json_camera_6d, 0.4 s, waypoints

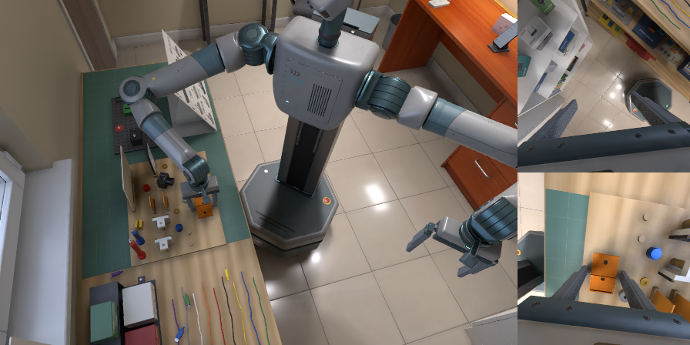R -214 129 1262, -5 54 84, -96 20 -19, 78. L 477 233 878, -5 54 84, -87 -43 22, 128. Base. Camera 1928, 5 -54 -84
{"right": {"position": [-0.214, 0.129, 1.262], "rotation": [0.271, 0.817, -0.509, -0.961, 0.201, -0.189], "gripper": 0.078}, "left": {"position": [0.477, 0.233, 0.878], "rotation": [-0.484, 0.723, -0.493, -0.874, -0.431, 0.225], "gripper": 0.128}, "base": [0.000, 0.000, 0.000]}

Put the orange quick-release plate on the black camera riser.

{"right": {"position": [-0.214, 0.130, 1.264], "rotation": [0.270, 0.817, -0.509, -0.961, 0.200, -0.189], "gripper": 0.038}, "left": {"position": [0.477, 0.233, 0.878], "rotation": [-0.483, 0.723, -0.494, -0.874, -0.431, 0.225], "gripper": 0.128}, "base": [0.000, 0.000, 0.000]}
